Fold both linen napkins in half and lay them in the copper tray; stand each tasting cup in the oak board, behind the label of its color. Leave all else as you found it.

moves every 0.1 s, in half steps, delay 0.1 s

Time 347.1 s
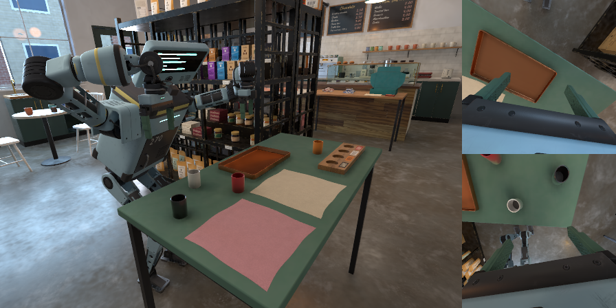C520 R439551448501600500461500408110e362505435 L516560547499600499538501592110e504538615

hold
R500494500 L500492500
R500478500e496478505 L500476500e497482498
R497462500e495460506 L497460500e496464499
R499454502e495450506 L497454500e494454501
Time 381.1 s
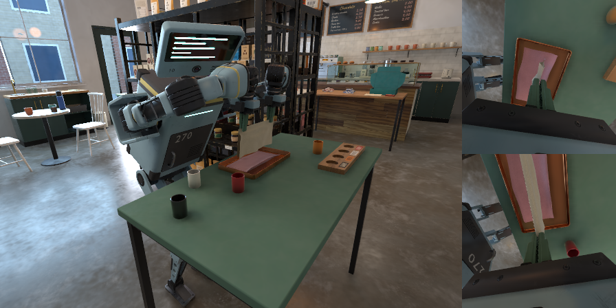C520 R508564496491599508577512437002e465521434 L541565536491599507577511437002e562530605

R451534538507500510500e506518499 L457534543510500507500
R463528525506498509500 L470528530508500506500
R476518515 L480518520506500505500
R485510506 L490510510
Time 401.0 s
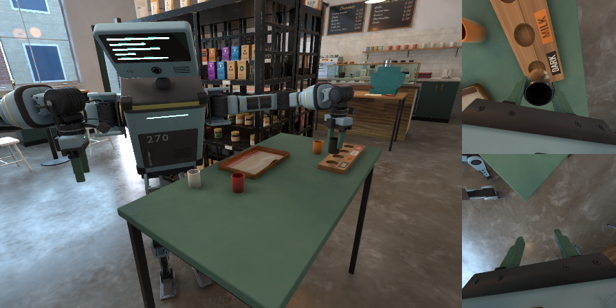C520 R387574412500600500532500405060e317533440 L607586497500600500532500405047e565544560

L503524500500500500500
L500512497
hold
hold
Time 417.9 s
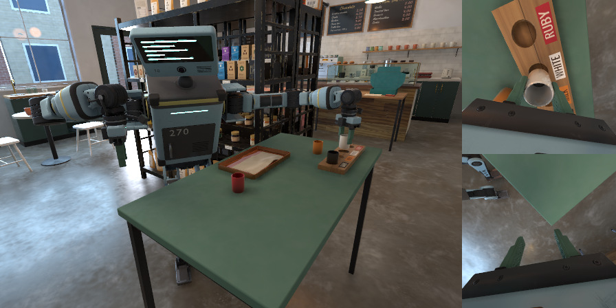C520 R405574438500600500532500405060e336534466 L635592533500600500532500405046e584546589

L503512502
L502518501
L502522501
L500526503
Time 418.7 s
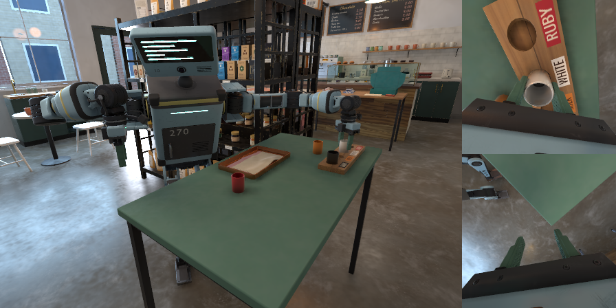C520 R405574438500600500532500405060e336534466 L635600534500600500532500405046e583547590

hold
L500504500
hold
hold
L500504500500500500520
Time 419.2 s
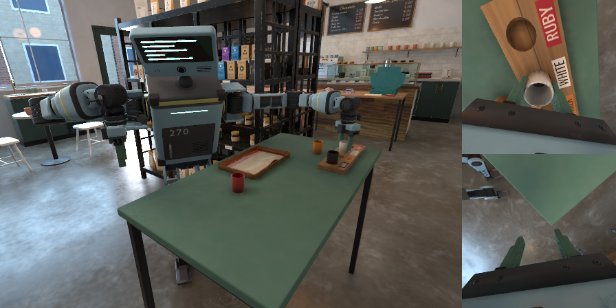C520 R405574438500600500532500405060e336534466 L635600534500600500532500405046e583547590

hold
hold
hold
hold
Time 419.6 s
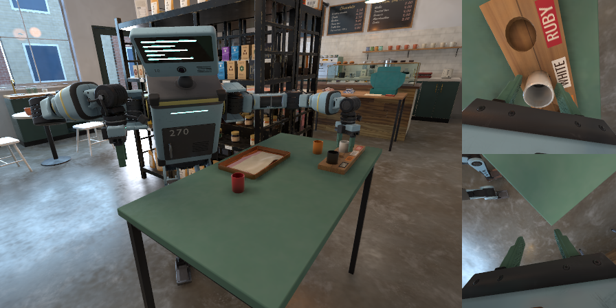C520 R405574438500600500532500405060e336534466 L635601533501600500532500405066e583547590

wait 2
L500490500
L498478499
L498460499
L494446501
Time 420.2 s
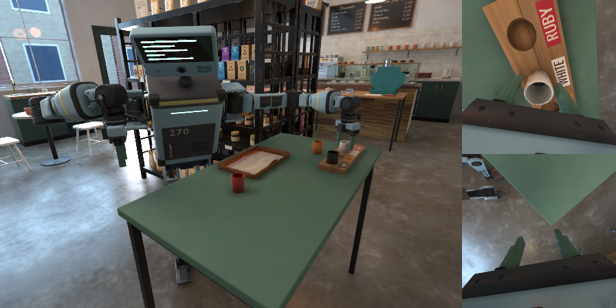C520 R405574438500600500532500405060e336534466 L635599533500600500532500405066e583547590

L484440505
L467442510502500501506
L447454517
L430466522500500500509
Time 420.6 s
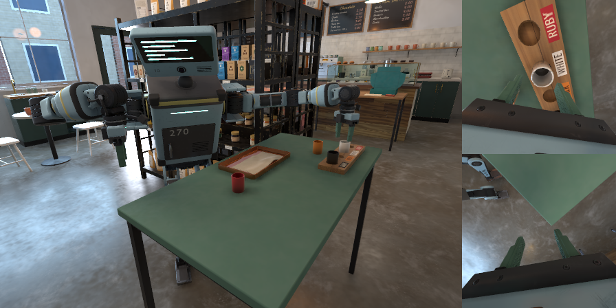C520 R405574438500600500532500405060e336534466 L632587535501600500532500405067e583545592

L421478528
L418486528499500502500
L429500524e480498550
L447512517e483506539
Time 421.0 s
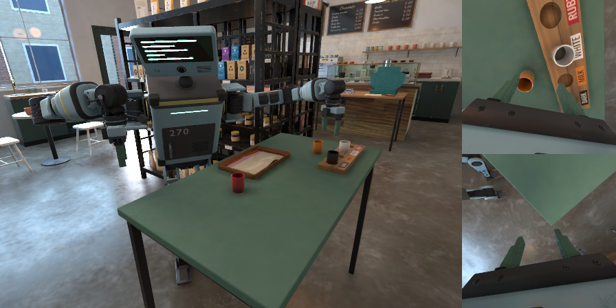C520 R405574438500600500532500405060e336534466 L616581540501600500532500405076e579543606

L467522510e488504526
L484528505
L493526502
L497518500
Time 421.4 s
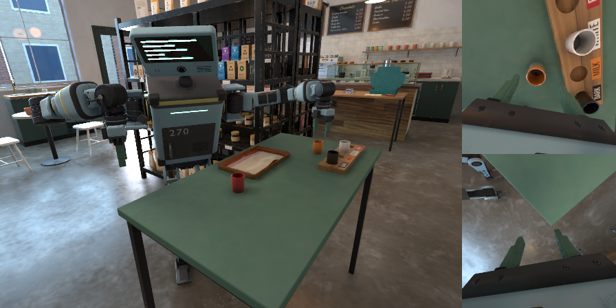C520 R405574438500600500532500405060e336534466 L608585543501600500532500405076e576544612

L500508500
hold
hold
hold
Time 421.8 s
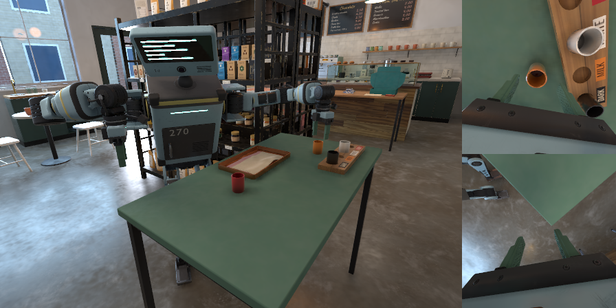C520 R405574438500600500532500405060e336534466 L607587543500600500532500405076e576544612

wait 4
L499504502
L498510503500500500497
L495522504
L493532502500500500496
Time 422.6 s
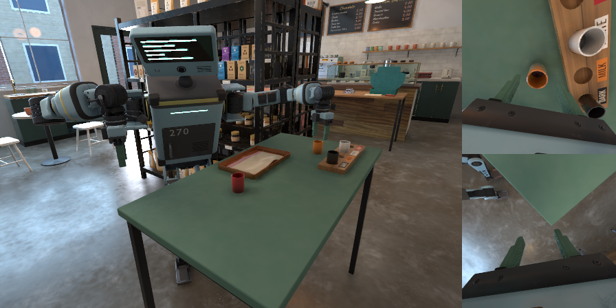C520 R405574438500600500532500405060e336534466 L607589544501600500532500405073e575544613

L495540504
L498542503500500500496
L499542502
L500536500
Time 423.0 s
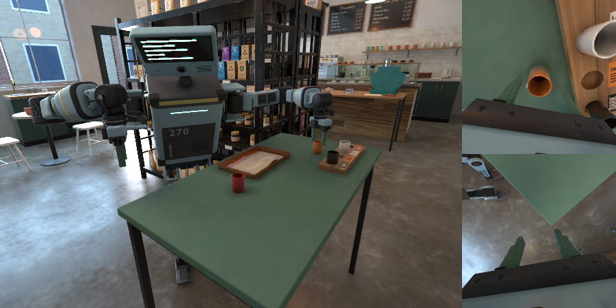C520 R405574438500600500532500405060e336534466 L606597544500600500532500405065e575543614

L500526500
L500516500
L500508500
hold
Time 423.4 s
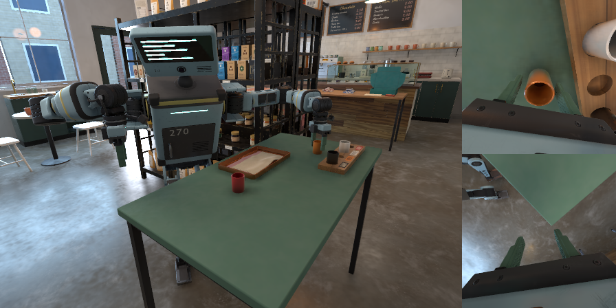C520 R405574438500600500532500405060e336534466 L606602544500600500532500405065e575543614

hold
L500500500500500500460
L500500500500500500460
L500500500500500500460
L500500500500500500460
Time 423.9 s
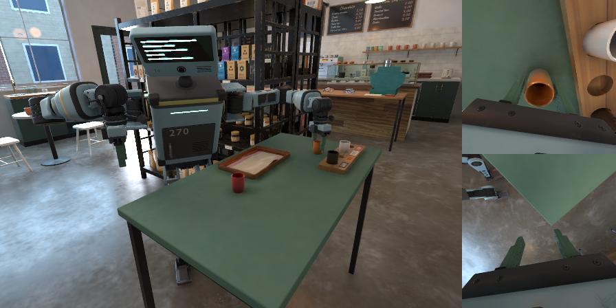C520 R405574438500600500532500405060e336534466 L606602544500600500532500405047e575543614

L500500500500500500490
L500500500500500500490
L500500500500500500490
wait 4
L500488500
L500474500
L498452499
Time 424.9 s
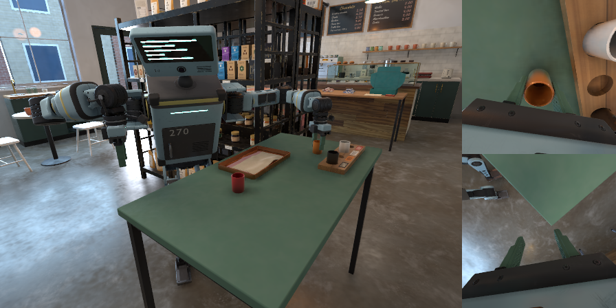C520 R405574438500600500532500405060e336534466 L606601544500600500532500405046e575543614

L500436497
L505426486
L515428471
L526444449
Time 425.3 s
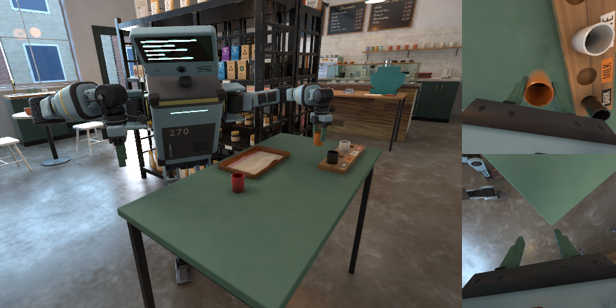C520 R405574438500600500532500405060e336534466 L607589543501600500532500405046e575543613

L535462431
L543482417
L545498411
L538516423
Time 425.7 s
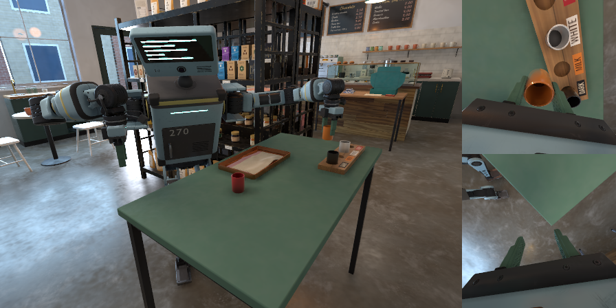C520 R405574438500600500532500405060e336534466 L614580529500600500532500405046e582544596

L529530442
L518542466
L511546483
L506538495
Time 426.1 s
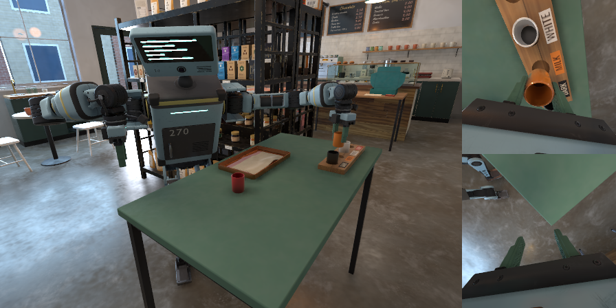C520 R405574438500600500532500405060e336534466 L620586516500600500532500405046e585547582

L503526500
L499512502
hold
hold
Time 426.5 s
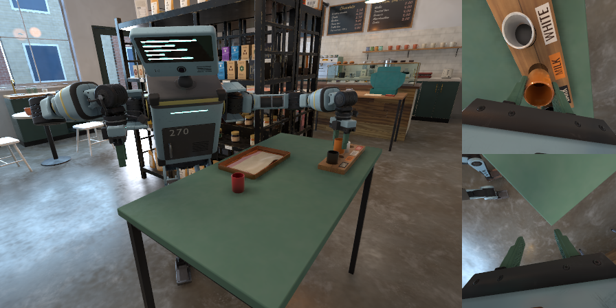C520 R405574438500600500532500405060e336534466 L621592515500600500532500405046e585548582

hold
L502504501
L503508502
L503512502
L503516502
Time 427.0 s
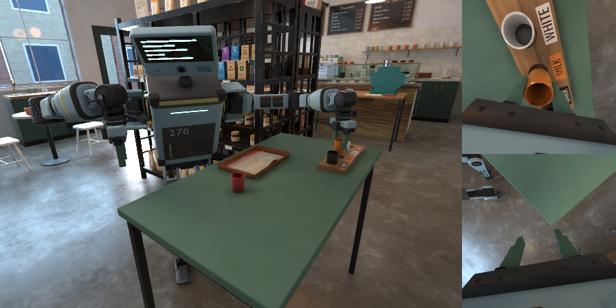C520 R405574438500600500532500405060e336534466 L621592516500600500532500405046e585548583

L502522501
L500526503
L500524503
L500520500
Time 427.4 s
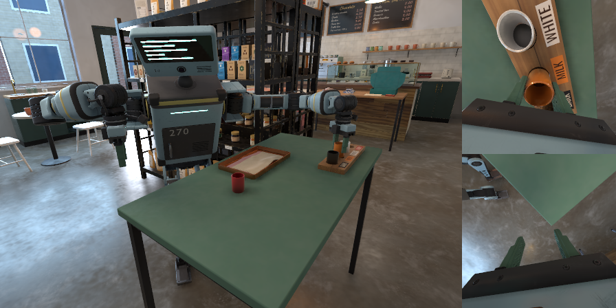C520 R405574438500600500532500405060e336534466 L621597516500600500532500405046e584549583

L500514500
L500510500
L500504500
hold
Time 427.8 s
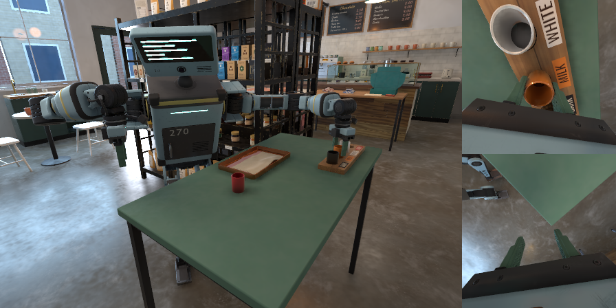C520 R405574438500600500532500405060e336534466 L621600516500600500532500405046e584549584

hold
L500502500500500500519
hold
hold
hold
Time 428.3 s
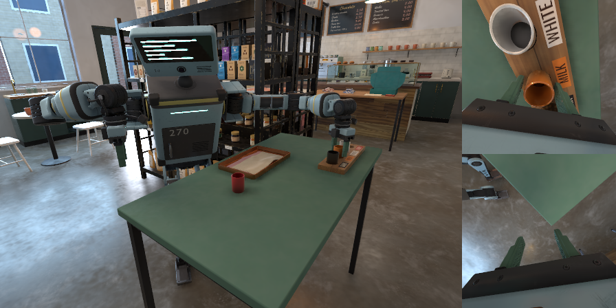C520 R405574438500600500532500405060e336534466 L621601516500600500532500405065e584549584

hold
hold
L500488500
L498474499
L495456496
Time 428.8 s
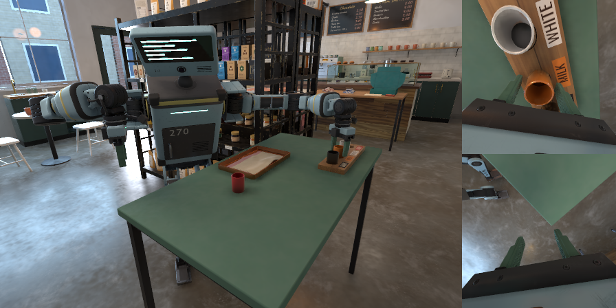C520 R405574438500600500532500405060e336534466 L621599516500600500532500405065e584549584

L490444493
L475440483e503486490
L455448473
L432464461
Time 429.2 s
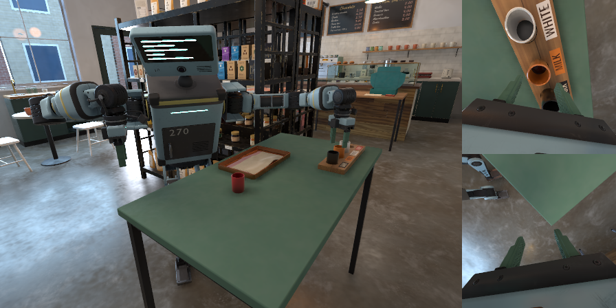C520 R405574438500600500532500405060e336534466 L617587514500600500532499405065e585547582

L416482451
L407490447
L404494445500500500503
L401496442e502496454
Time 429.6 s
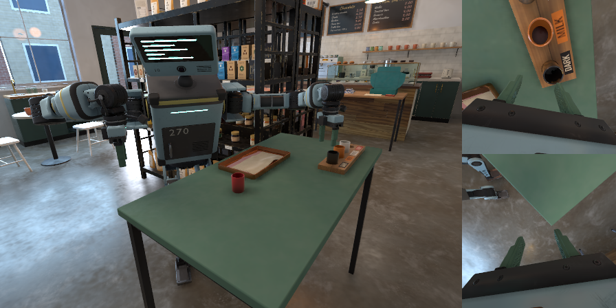C520 R405574438500600500532500405060e336534466 L599583504501600500532500405065e585547578

L401496442502500501504
L402494443
L401496445499500502500
L401496445
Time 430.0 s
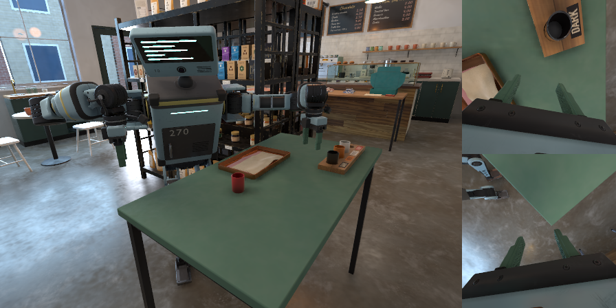C520 R405574438500600500532500405060e336534466 L578583492501600501532500405072e585547567

L401494445499500502504
L401494442e482498418
L401496442e478494420
L402496443
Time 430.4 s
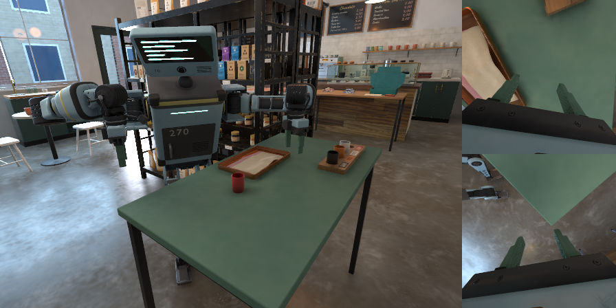C520 R405574438500600500532500405060e336534466 L556581480500600500532500405076e582548551

L401496445e466486416
L401496445500500500500e460474417
L402494443
L402494443
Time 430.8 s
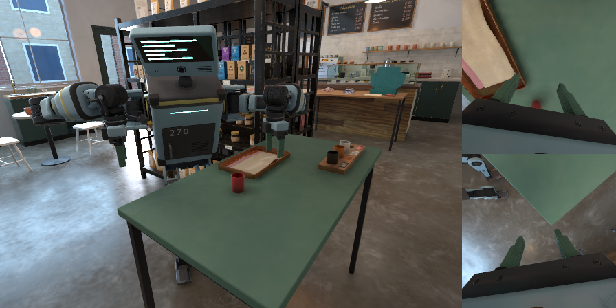C520 R405574438500600500532500405060e336534466 L535580468500600500532500405076e575544534

L403496446
L403496446e437490424
L406498446498500499500e433488429
L419508454e438498440
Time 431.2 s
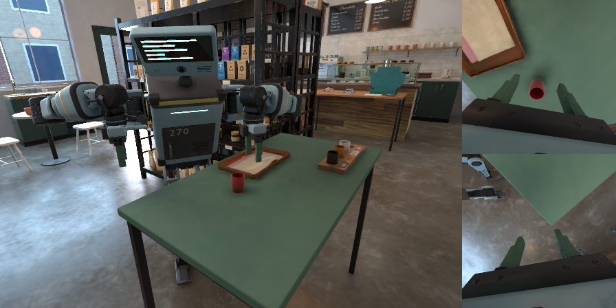C520 R405574438500600500532500405060e336534466 L514580457500600501532500405076e562543517

L437516464e451504458
L460524477
L477530487
L491528496
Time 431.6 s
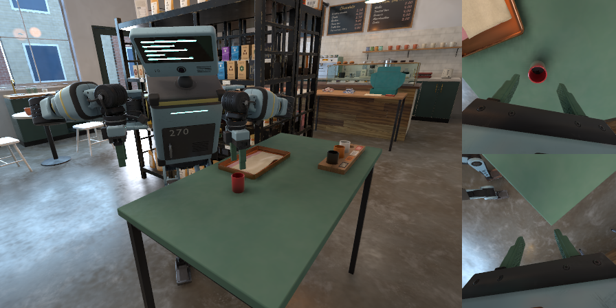C520 R405574438500600500532500405060e336534466 L502584450501600500533500405076e551543507

L498520499
hold
hold
L500500500
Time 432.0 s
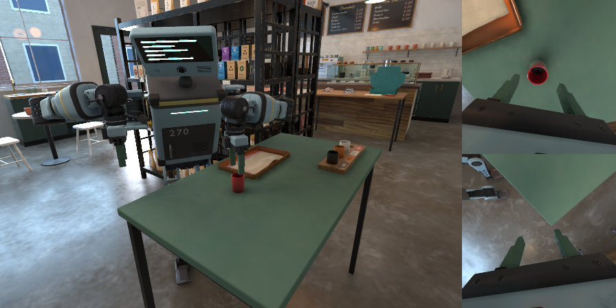C520 R405574438500600500532500405060e336534466 L501587450500600500532500405076e550545506

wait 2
L502504501
L500512503500500500497
L502522504
L504532505500502500494
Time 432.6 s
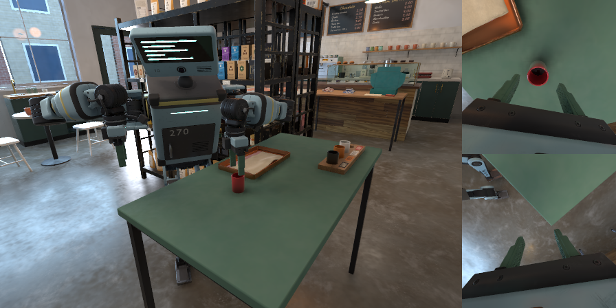C520 R405574438500600500532500405060e336534466 L501589450500600500532500405073e551546507

L502540504
L500544503500500500496
L500542503
L502536501
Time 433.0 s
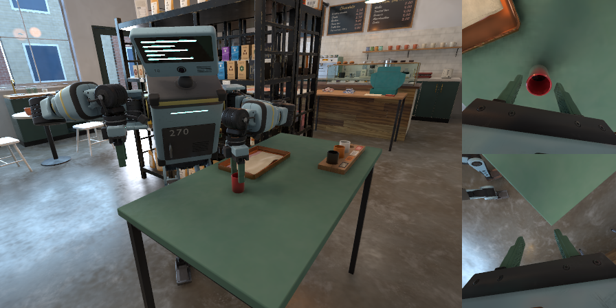C520 R405574438500600500532500405060e336534466 L502597451500600500532500405065e552550507

L500526500
L500516500
hold
L500502500
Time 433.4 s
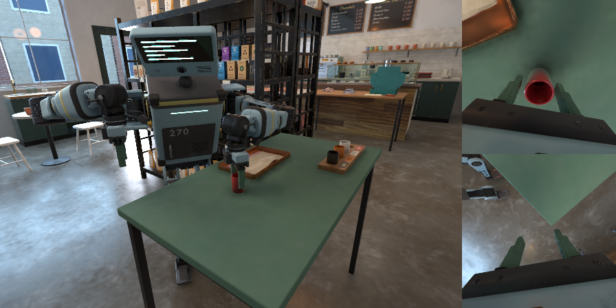C520 R405574438500600500532500405060e336534466 L502602451500600500532500405065e552554508

hold
hold
L500500500500500500460
L500500500500500500460
L500500500500500500460
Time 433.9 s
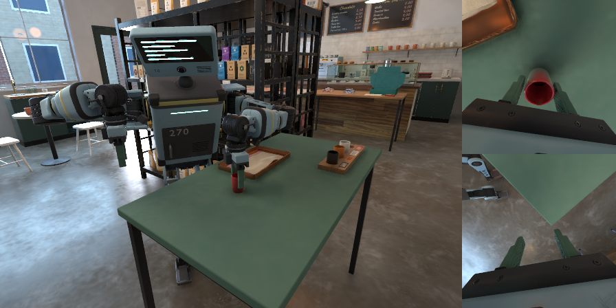C520 R405574438500600500532500405060e336534466 L502602451500600500532500405048e552554508

L500500500500500500490
L500500500500500500490
L500500500500500500490
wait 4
L500488500e502488501
L500474500e500478497
L500452500
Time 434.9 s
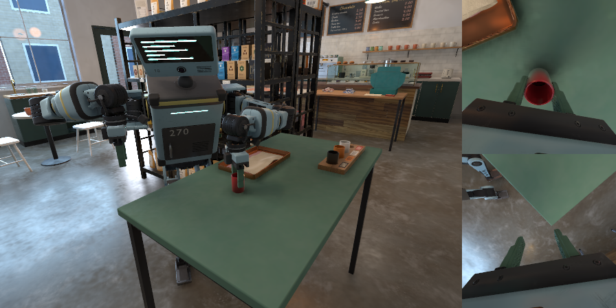C520 R405574438500600500532500405060e336534466 L502601451500600500532500405046e552553508

L503436502
L511426508
L527432518
L546448532
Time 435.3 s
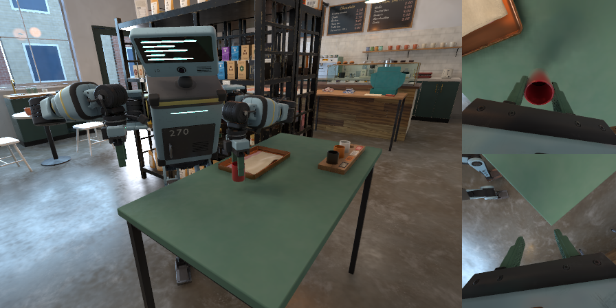C520 R405574438500600500532500405060e336534466 L503589452500600500532500405046e553546508

L565464544
L580482556502500501500e563492566
L588490562
L592494565
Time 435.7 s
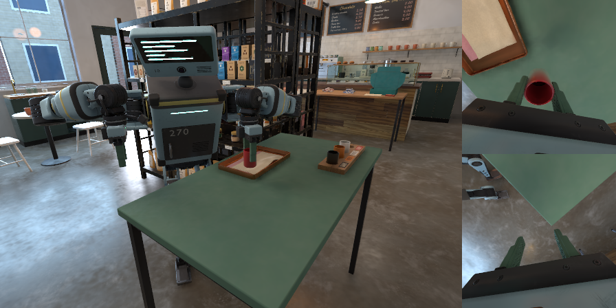C520 R405574438500600500532500405060e336534466 L516581460500600500532499405046e563543518

L593496563
L593496563
L593496563
L592498565e539498595
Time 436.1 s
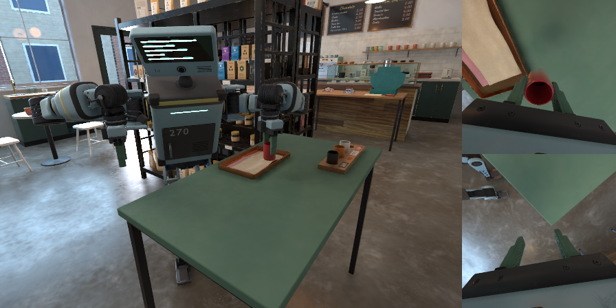C520 R405574438500600500532500405060e336534466 L536580474500600500532500405046e576544536

L592500565
L594500564
L594500564
L593500563
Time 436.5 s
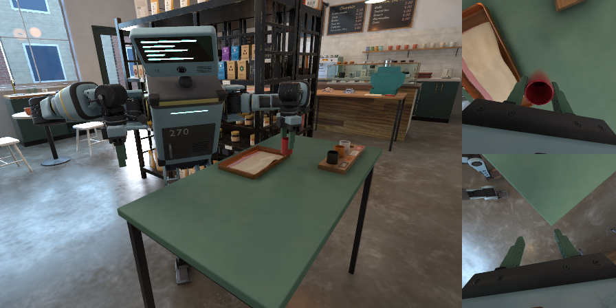C520 R405574438500600500532500405060e336534466 L556580488500600500532500405046e583545556

L592500565
L593498566
L593498566
L593500563502500501500
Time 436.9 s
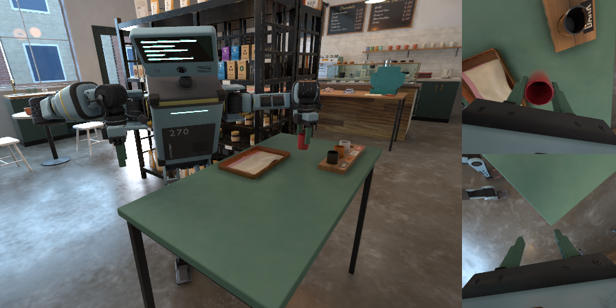C520 R405574438500600500532500405060e336534466 L576579501501600500532499405046e585545574

L593500563
L592500565
L593500566
L593500566
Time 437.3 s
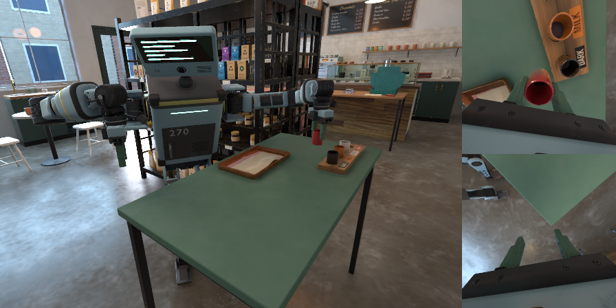C520 R405574438500600500532500405060e336534466 L596579515500600500532500405046e584545587

L592500565
L593500563
L593500563
L592500565
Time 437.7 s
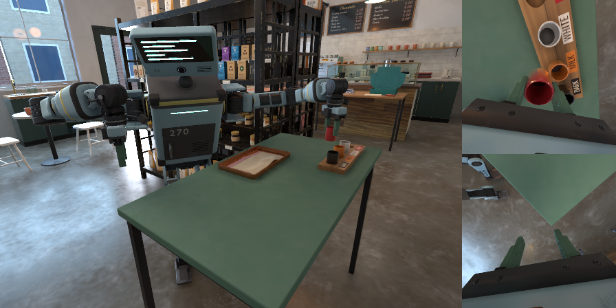C520 R405574438500600500532500405060e336534466 L616579529500600500532500405046e583545594

L592500565
L588502562
L584506559
L571518549
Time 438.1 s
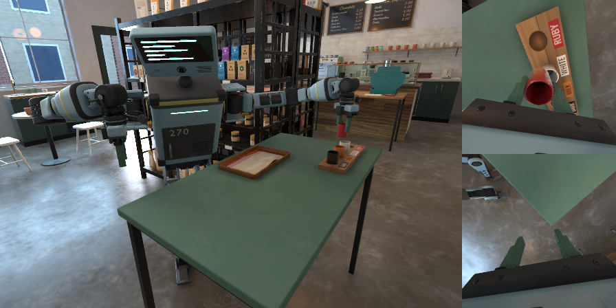C520 R405574438500600500532500405060e336534466 L636580542499600500532500405046e583545593

L555530537
L533540520
L517544511
L508536503501500498500
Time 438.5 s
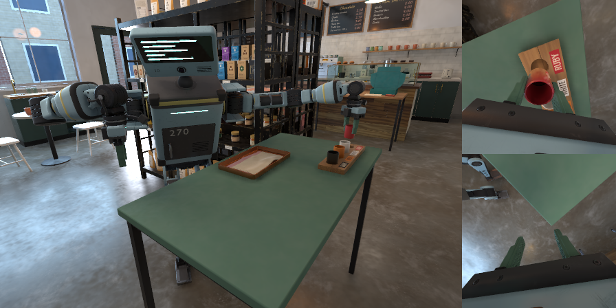C520 R405574438500600500532500405060e336534466 L648585550500600500532500405046e584546589

L503524500
L500512497
hold
hold
